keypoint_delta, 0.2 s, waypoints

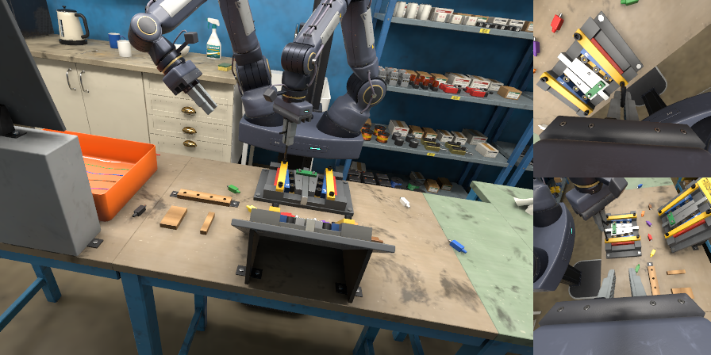R -121 273 766, 70 70 -9, -13 0 -99, 24. L 98 360 799, 2 100 1, -59 0 81, 6. Base. Camera 487, 5 52 85, 100 -10 0

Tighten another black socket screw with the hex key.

R500500500500500500500500500 L502500500502500495496500503
